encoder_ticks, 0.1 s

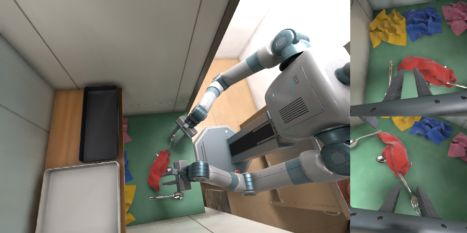R joints 16 15 -44 111 11 -76 19, 556 -7 843, 50 30 -81, 52 -86 0, 46. L joints 16 7 -12 112 4 -96 15, 632 208 909, 51 1 -86, 1 -100 0, 30. Torso joints 847. Base. Camera 697 257 1850, -16 -38 -91, -98 13 12
2227,2217,1545,3308,2176,1179,2259,46,2229,2133,1908,3326,2088,955,2219,30,847,0,0,2048

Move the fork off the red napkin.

2226,2214,1543,3288,2174,1197,2256,46,2229,2133,1908,3326,2088,955,2219,30,847,0,0,2048
